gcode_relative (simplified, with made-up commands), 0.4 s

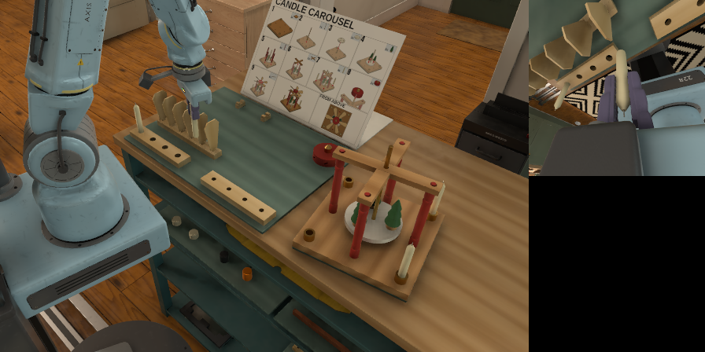R 356 82 160, -1 1 -100, -17 -99 -1, 12. Base. Camera -30 -710 710, 45 61 -65, 81 -59 1

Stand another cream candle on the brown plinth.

G91 G1 X60.0 Y-70.5 Z3.5 A-0.3 B0.0 C-5.6 S0.0
